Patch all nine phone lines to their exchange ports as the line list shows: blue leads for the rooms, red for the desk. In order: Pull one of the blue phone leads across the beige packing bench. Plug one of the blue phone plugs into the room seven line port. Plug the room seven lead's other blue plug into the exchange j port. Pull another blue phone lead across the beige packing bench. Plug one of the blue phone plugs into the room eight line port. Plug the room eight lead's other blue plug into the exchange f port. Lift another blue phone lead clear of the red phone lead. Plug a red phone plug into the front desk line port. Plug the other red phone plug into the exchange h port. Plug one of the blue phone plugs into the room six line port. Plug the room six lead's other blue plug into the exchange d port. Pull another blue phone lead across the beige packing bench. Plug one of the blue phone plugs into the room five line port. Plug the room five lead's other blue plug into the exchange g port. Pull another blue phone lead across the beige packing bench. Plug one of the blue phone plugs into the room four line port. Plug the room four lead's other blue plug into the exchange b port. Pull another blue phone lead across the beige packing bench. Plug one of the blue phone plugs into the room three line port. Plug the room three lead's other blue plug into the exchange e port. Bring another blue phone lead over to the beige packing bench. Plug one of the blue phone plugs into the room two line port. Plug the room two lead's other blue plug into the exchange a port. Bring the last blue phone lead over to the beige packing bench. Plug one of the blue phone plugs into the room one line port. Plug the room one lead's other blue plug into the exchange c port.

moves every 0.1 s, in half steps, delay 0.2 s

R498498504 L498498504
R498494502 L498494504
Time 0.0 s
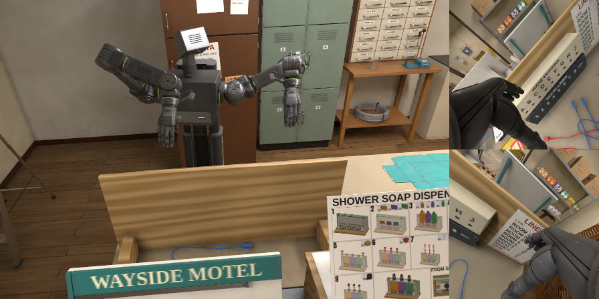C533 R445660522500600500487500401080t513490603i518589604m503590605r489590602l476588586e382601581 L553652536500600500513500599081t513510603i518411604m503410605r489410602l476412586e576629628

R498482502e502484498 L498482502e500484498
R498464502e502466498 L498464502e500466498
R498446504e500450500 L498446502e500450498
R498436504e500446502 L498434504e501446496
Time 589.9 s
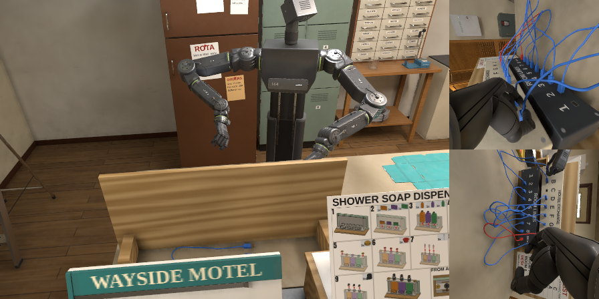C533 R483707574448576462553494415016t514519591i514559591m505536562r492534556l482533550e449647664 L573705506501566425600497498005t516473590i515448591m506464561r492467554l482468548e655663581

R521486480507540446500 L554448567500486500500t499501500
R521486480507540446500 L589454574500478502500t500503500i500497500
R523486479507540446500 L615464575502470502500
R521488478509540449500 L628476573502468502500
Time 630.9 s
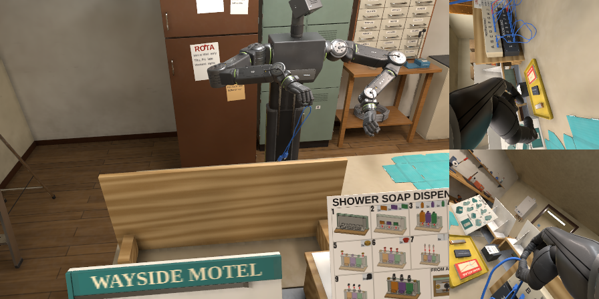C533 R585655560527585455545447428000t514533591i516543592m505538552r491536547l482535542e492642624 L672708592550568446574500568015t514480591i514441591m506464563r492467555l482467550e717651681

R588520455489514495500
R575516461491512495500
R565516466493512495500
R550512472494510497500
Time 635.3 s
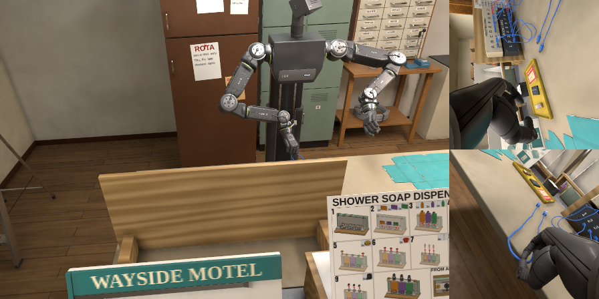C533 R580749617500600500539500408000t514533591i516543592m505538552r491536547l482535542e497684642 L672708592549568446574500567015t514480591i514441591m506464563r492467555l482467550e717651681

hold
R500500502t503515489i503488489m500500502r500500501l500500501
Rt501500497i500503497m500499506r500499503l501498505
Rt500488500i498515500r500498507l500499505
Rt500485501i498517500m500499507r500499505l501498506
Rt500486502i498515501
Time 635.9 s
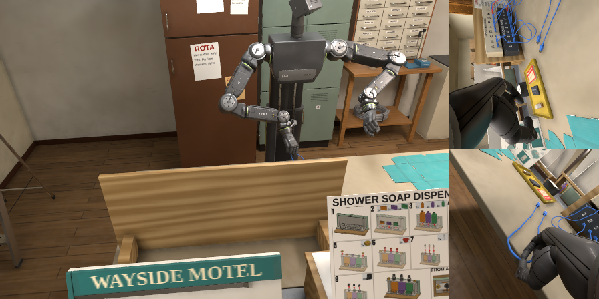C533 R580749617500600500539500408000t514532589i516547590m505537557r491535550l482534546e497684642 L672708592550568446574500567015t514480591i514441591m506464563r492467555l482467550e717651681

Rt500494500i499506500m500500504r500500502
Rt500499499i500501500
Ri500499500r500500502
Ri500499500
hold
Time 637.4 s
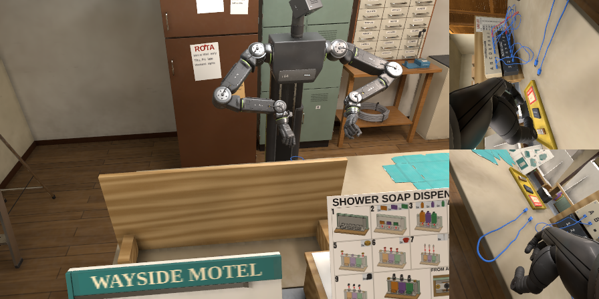C533 R567730610487598488549496413016t514519590i514560591m505537562r491534555l482533550e486670640 L645716598540568438584500554015t514480591i514441591m506464563r492467555l482467550e710667674

R370442441468470542500 L363538533500526500500
R370442441468470542500 L369536532500526500500e428572461
R370444441469472540500 L377534531500524502500e430560463
R372444442469472540500 L404526524500520502500e443544473
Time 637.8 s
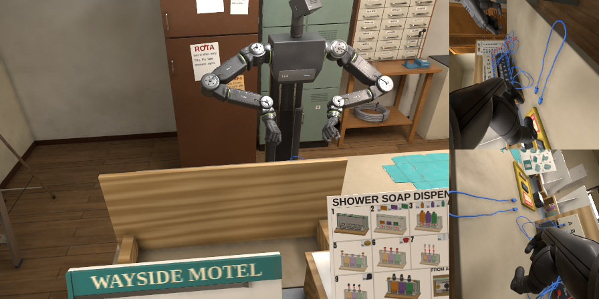C533 R544719599468589466565495425016t514519590i514560591m505537562r491534555l482533550e473656649 L620722603530568433591500541015t514480591i514441591m506464563r492467555l482467550e698682667

R380448446471474537500 L433516518500514502500
R404458460478480531500 L465508510
R433470471483486522500
R466484486490492513500
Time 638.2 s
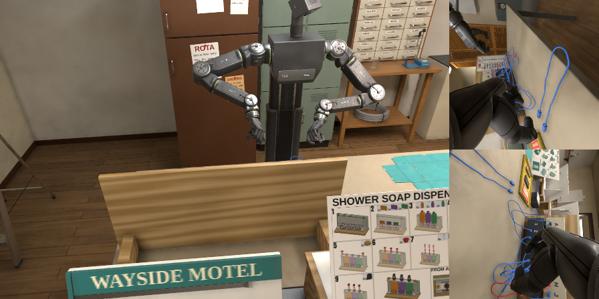C533 R522710589457573446577499436016t514519590i514560591m505537562r491534555l482533550e465646662 L606726606523568430595500532015t514480591i514441591m506464563r492467555l482467550e690689663

R487492494
hold
hold
hold
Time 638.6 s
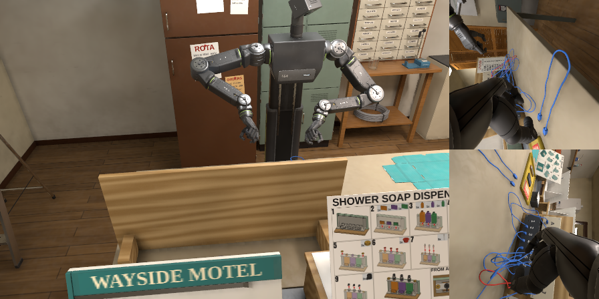C533 R518708586455568442579501439016t514519590i514560591m505537562r491534555l482533550e464645665 L606726606523568430595500532015t514480591i514441591m506464563r492467555l482467550e689689663

hold
hold
R504500502
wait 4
R502498502 B506499500
B517497501
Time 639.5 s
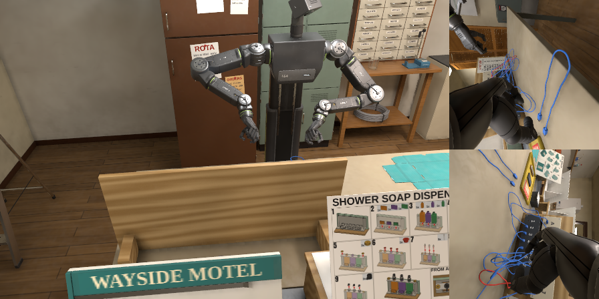C533 R518708586455568442579501439016t514519590i514560591m505537562r491534555l482533550e464645665 L606726606523568430595500532015t514480591i514441591m506464563r492467555l482467550e689689663

B529495501
B539493501
B547491502
B552490502
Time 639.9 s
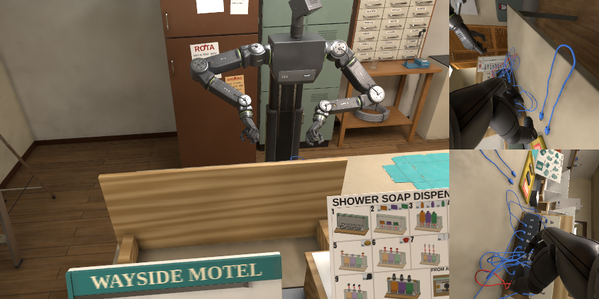C533 R517707579455568442579500439016t514519590i514560591m505537562r491534555l482533550e462645653 L605726598523568430595501532015t514480591i514441591m506464563r492467555l482467550e688689652

B555490502
B555490502
B552490502
B546492502
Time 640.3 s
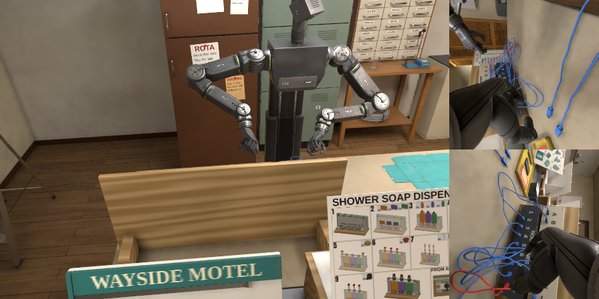C533 R515708554456568442580501440016t514519590i514560591m505537562r491534555l482533550e459645629 L602726575524568431595500532015t514480591i514441591m506464563r492467555l482467550e685689630

B537493502
B527495501
B516497500
hold
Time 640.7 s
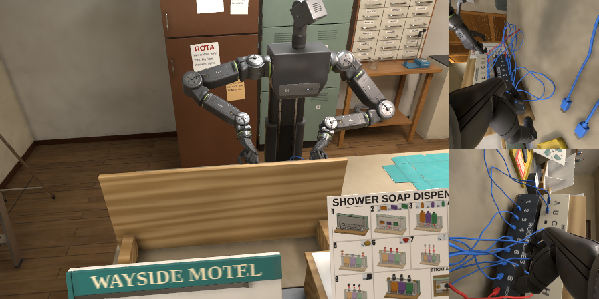C533 R513708535456568442580501440016t514519590i514560591m505537562r491534555l482533550e457645612 L600726556524568431594500533015t514480591i514441591m506464563r492467555l482467550e683689614

hold
hold
hold
hold
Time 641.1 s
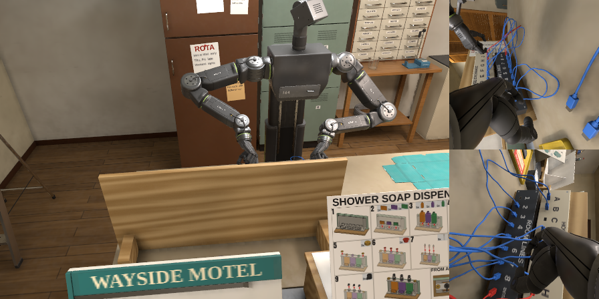C533 R513708534456568441580500440016t514519590i514560591m505537562r491534555l482533550e457645611 L600726554524568431594500533015t514480591i514441591m506464563r492467555l482467550e683689612

hold
hold
hold
hold
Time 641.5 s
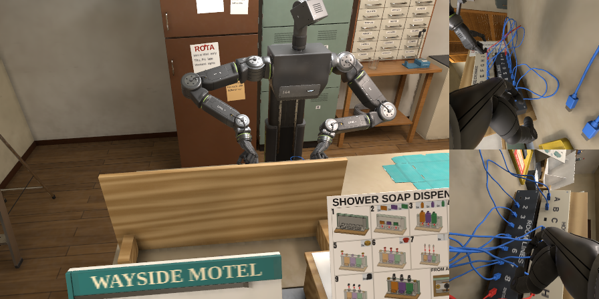C533 R513708533456568442580501440016t514519590i514560591m505537562r491534555l482533550e457645611 L600726554524568431594500533015t514480591i514441591m506464563r492467555l482467550e683689612

hold
hold
L502508502
L502518502
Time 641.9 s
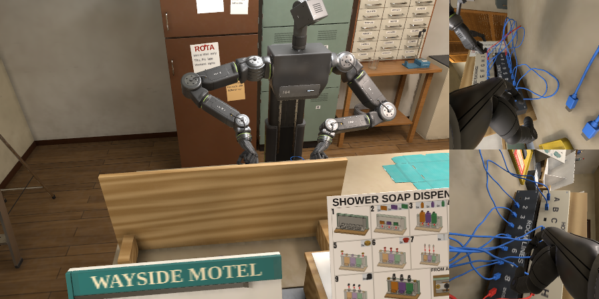C533 R513708533456568441580501440016t514519590i514560591m505537562r491534555l482533550e457645611 L600726554524568431594500533015t514480591i514441591m506464563r492467555l482467550e683689612

L500540502
L500558502
L500570502
L500570502
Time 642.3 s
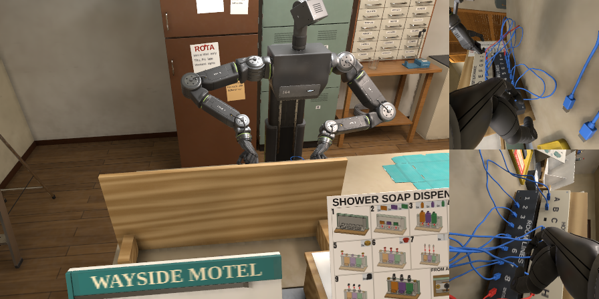C533 R513708533456568441580501440016t514519590i514560591m505537562r491534555l482533550e457645611 L600731554524568431594500533015t514480591i514441591m506464563r492467555l482467550e682691614

L500558502500502500500
L500540502
L502520502
L502508502
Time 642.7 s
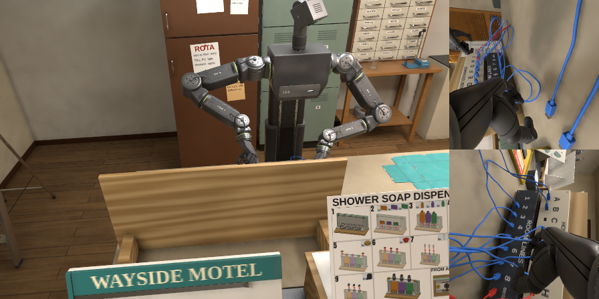C533 R513708533456568441580501440016t514519590i514560591m505537562r491534555l482533550e457645611 L600742554524568431595500533015t514480591i514441591m506464563r492467555l482467550e680694617

hold
hold
hold
L502510498502496500500
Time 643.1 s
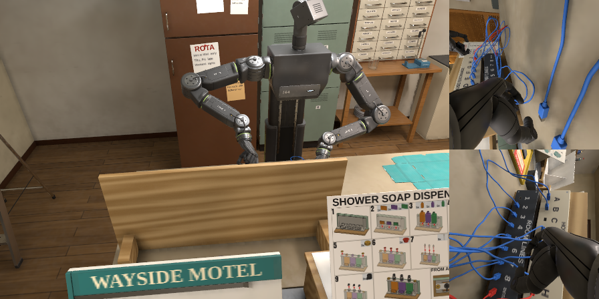C533 R513708533456568441580501440016t514519590i514560591m505537562r491534555l482533550e457645611 L600744554524568431595500532015t514480591i514441591m506464563r492467555l482467550e679694617

L503522494502494500500
L503538490500492500500
L503546490500492500500
L503540494
L504528499
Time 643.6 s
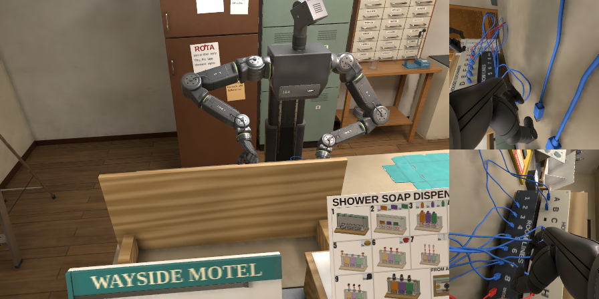C533 R513708533456568441580501440016t514519590i514560591m505537562r491534555l482533550e457645611 L600748552526568432593500535015t514480591i514441591m506464563r492467555l482467550e676697618

L502514502
Le499498494
hold
hold
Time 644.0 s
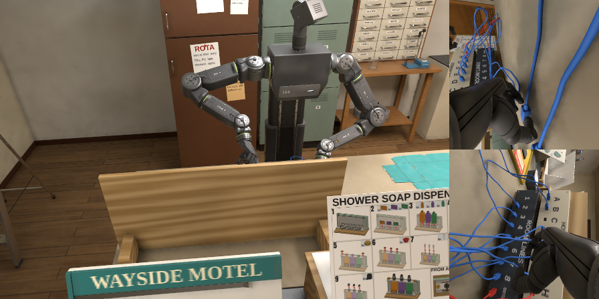C533 R513708533456568441580501440016t514519590i514560591m505537562r491534555l482533550e457645611 L601753552527569433593500537015t514480591i514441591m506464563r492467555l482467550e675698618

hold
Lt500497500i500502500
Lt500495500i500505500
hold
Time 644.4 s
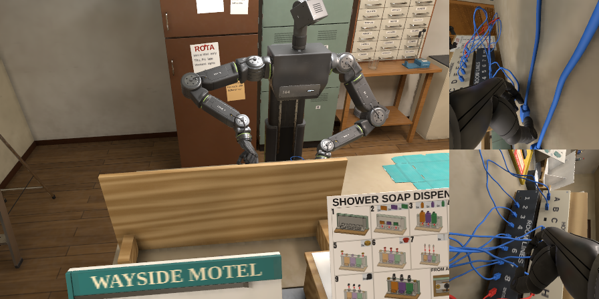C533 R513708533456568441580501440016t514519590i514560591m505537562r491534555l482533550e457645611 L601753552527569432593500537015t514480591i514441591m506464563r492467555l482467550e675697618

Li500505500
Li501505500
Lt501499500i501505500
Lt501498500i501505500
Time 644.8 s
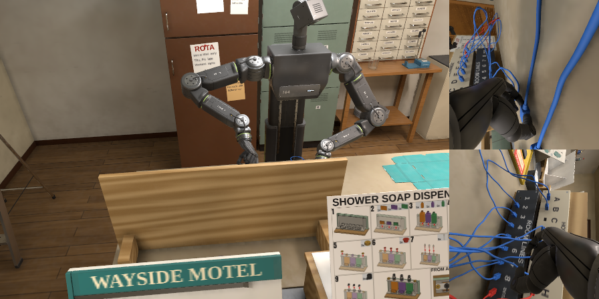C533 R513708533456568441580501440016t514519590i514560591m505537562r491534555l482533550e457645611 L601753552527569432593500537007t514475591i515447591m506464563r492467555l482467550e675697618

Lt501500500i499500500
Lt501493496i501507496m500500499r500500499l500500499
Lt502485491i503514490m500500497r500500498l501500498
Lt502479487i504519486r500500497
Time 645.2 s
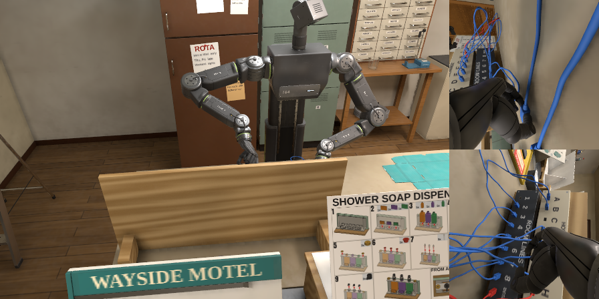C533 R513708533456568441580501440016t514519590i514560591m505537562r491534555l482533550e457645611 L601753552527569432593500537005t515474591i515450591m506464562r492467555l482467550e675697618

Lt502482490i504517489m500500497l501500498
Lt501485493i503515492m500500497r500500498l501500498
Lt501490496i502511495r500500498
Lt500491496i502510495m500500497r500500498l500500498
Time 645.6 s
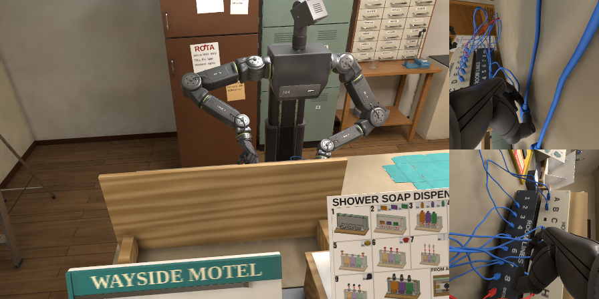C533 R513708533456568441580501440016t514519590i514560591m505537562r491534555l482533550e457645611 L601753552527569432593500537004t515474590i515450591m506464559r492467552l483467547e675697618

Lr500500498l500500498
Lt501490495i501511494m500500497r500500498
L502488500t501493497i501508496r500500498l500500498
L502474498m500500498r499499498
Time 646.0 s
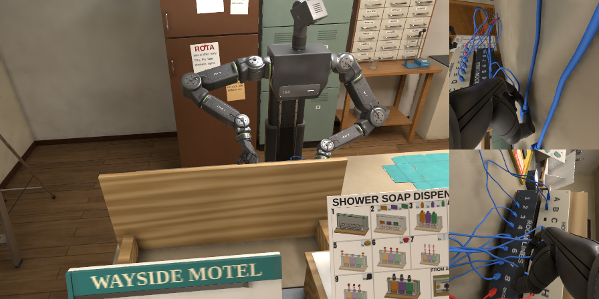C533 R513708533456568441580501440016t514519590i514560591m505537562r491534555l482533550e457645611 L601753552527569432593500537004t514474590i516451592m506464556r492467550l483467545e675697618

L502448488500506500500m500499498l500499499
L504426472500512500500
L508420438498528500500
L510430405498540500500i501508495m500499500r500499499l500499499
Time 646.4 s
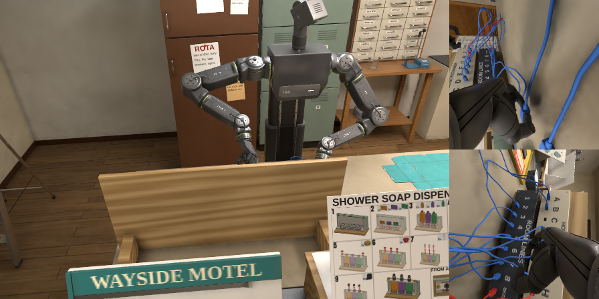C533 R513708533456568441580501440016t514519590i514560591m505537562r491534555l482533550e457645611 L601746550525569432594500534005t515474591i516451592m506463553r491466548l482466544e678694615

L507448382500544500500
L502462373500538500500t501491495i502510494r500499499
L493476376500524502500t501489494i502511493r500499499
L482486385500514502500t501487493i502513492
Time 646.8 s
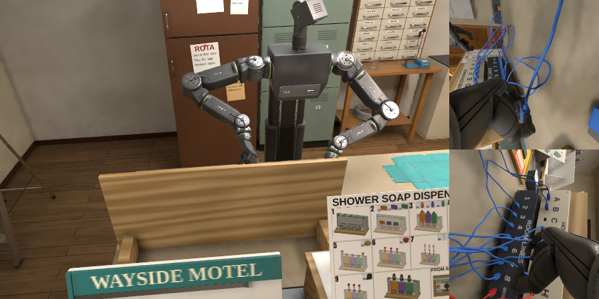C533 R513708533456568441580501440016t514519590i514560591m505537562r491534555l482533550e457645611 L601737532509568428599499512005t515474590i515451592m506462553r492465547l482465543e682681599

L466496403t502485492i503514491r500499500
L451500423t502481490i504517488
L438502448t503479488i503519486
L431502469t503477487i505520485
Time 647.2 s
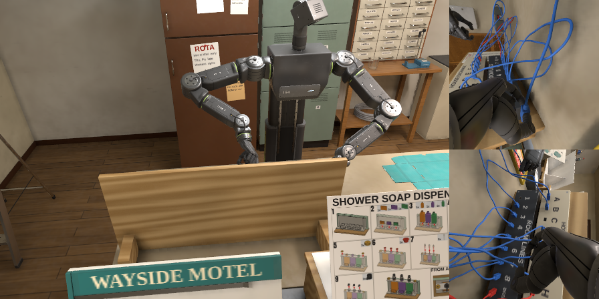C533 R513708533456568441580501440016t514519590i514560591m505537562r491534555l482533550e457645611 L596736513504568427600500506005t515474590i515451592m506462553r492464547l482465543e673675586

L427502485i505521485e435508472
L428502493t503477486e437510476
L430500495t503477485e438510480
L434500496e439508484
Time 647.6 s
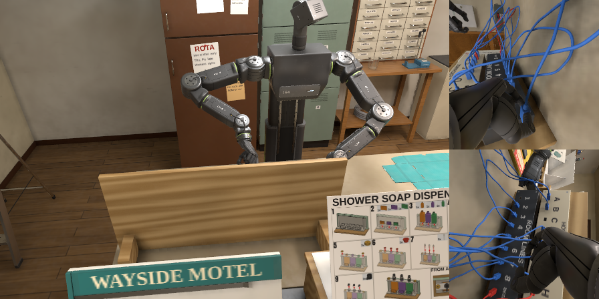C533 R513708533456568441580501440016t514519590i514560591m505537562r491534555l482533550e457645611 L584736509504568427600500506005t515474591i515451592m506462553r492464547l482465543e661676580

L448500497
L464500499
L482498502t502480488i504519487m500500499r500499499
L494498501t501485492i503515491l500499499
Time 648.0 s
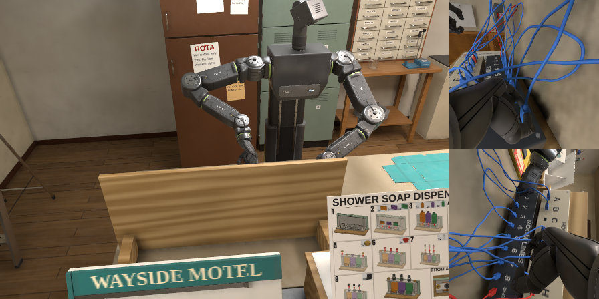C533 R512708533456568441580501440016t514519590i514560591m505537562r491534555l482533550e457645611 L574737507504568427600500506005t515474591i515451592m506462553r492464547l482465543e653677578

Lt501488494i502512493
hold
Ll500500501
hold
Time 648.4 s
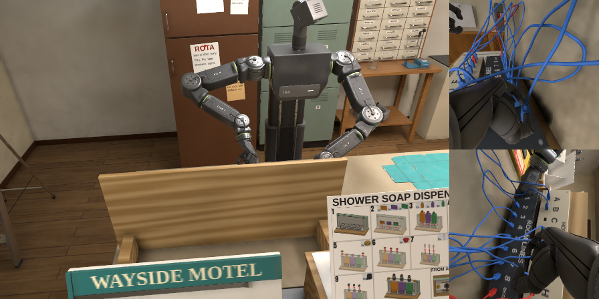C533 R513708533456568441580501440016t514519590i514560591m505537562r491534555l482533550e457645611 L573736507504568427600500506004t514474591i521452593m506462552r492463546l482464542e652678578

hold
hold
L502498502499496506500
L502496502498490516500
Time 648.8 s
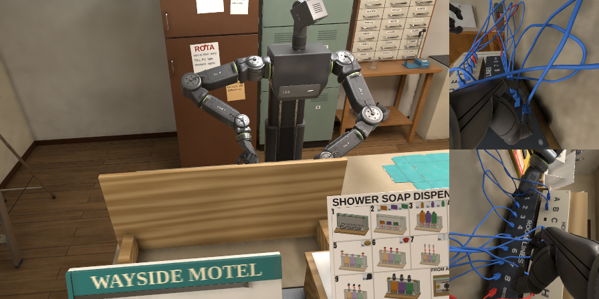C533 R513708533456568441580501440016t514519590i514560591m505537562r491534555l482533550e457645611 L573736507504568427600500506004t513474591i523453592m506462552r492463546l481464543e652678578

L500494502496482530500
L502494500493476537500
L504496501493476535500t503485493i495512493m500500501
L506498499495480528500t504483491i496513491
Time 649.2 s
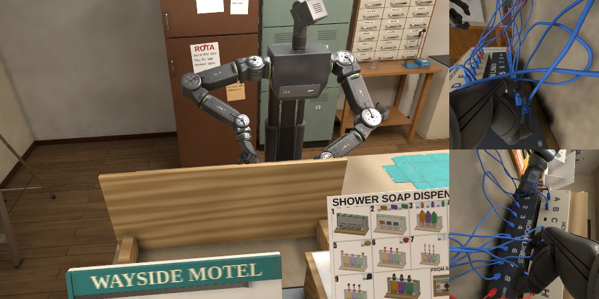C533 R513708533456568441580501440016t514519590i514560591m505537562r491534555l482533550e457645611 L572736507501568426598514514004t513474591i523453592m506462552r492463546l481464543e652686584

L506498501496488518500t504481489i497516489
Lt504479488i501520486
L502498502t505480488i504520486
Lt504485492i503516490m500500499l500500499
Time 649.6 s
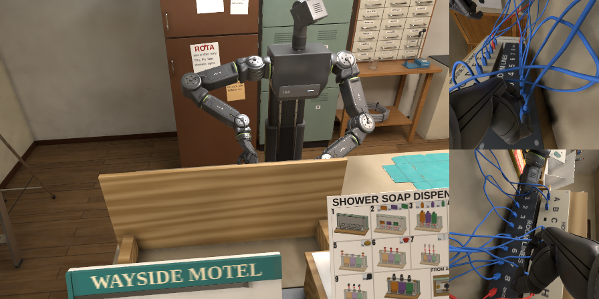C533 R513708533456568441580501440016t514519590i514560591m505537562r491534555l482533550e457645611 L573736507499566425594527522004t512473591i516451593m506462553r492463546l481464543e650693591

Lt504488494i502513492
hold
L502498502500502498500l501500500
L499498504505508495500
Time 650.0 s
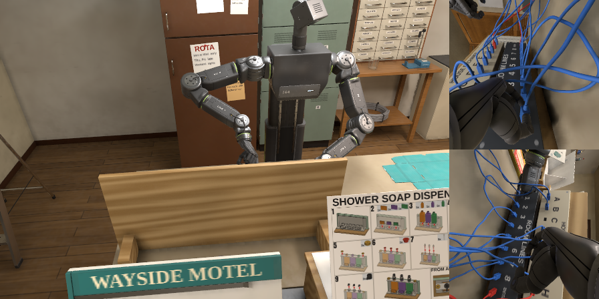C533 R513708533456568441580501440016t514519590i514560591m505537562r491534555l482533550e457645611 L573736507499566425594527522005t513474591i515451593m506462552r492463546l481464542e650694592

L499498504508516487500
L500500502512524483500t503486493i503514491m500500501
L504502502512524481500t503483491i504516489
L508500501510518487500t503481490i504518488
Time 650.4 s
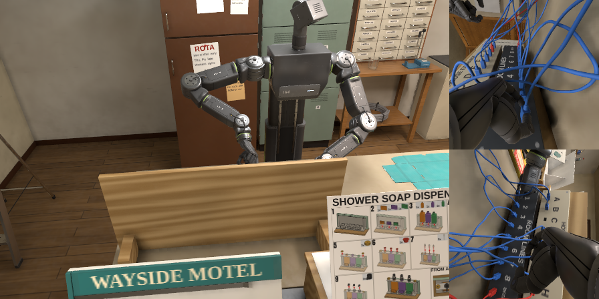C533 R513708533456568441580501440016t514519590i514560591m505537562r491534555l482533550e457645611 L572736507497568427597521515005t514474591i515451593m506462552r492463546l482464542e652687586

Lt503479488i504520486
Lt503477486i505521484
L502498502t504478487i505521485
Lt503483491i503517489m500500499
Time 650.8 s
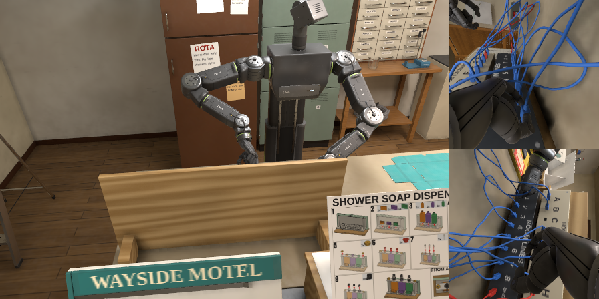C533 R513708533456568441580501440016t514519590i514560591m505537562r491534555l482533550e457645611 L573736507495571430599515508005t513474591i516451593m506462553r492463546l482464542e654680580

Lt502487494i502513492
L502498500499500496500
L502498500497500494500
L502498498
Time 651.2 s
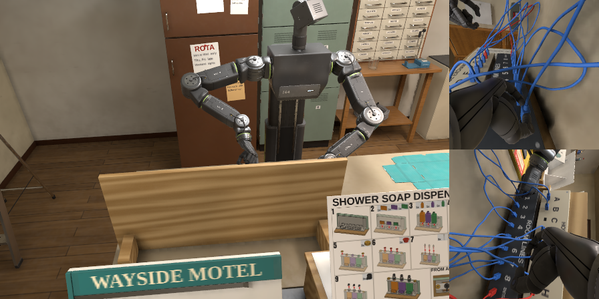C533 R513708533456568441580501440016t514519590i514560591m505537562r491534555l482533550e457645611 L573736507496572430599514508004t513473591i517451593m506462552r492463546l482464542e654679579

L501498496
L501498494
L501498494
L503498494
